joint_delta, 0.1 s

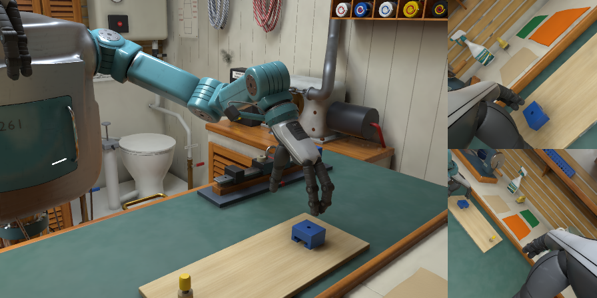R joints 135 40 -78 124 94 -100 84, 409 -129 326, 0 0 -100, 100 0 0, 96, tips 15 -12 123, 21 106 124, 4 106 125. L joints 72 29 -42 75 45 -77 17, 677 232 80, -1 -1 -100, -98 18 1, 93, tips 15 7 124, 24 -100 126, 7 -101 126. Torso joints 239. Camera 1001 -343 391, -62 72 -32, 75 66 1

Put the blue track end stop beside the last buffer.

R500500500500501500501500 L546435486365480549460501t500500500i500500500m500500500
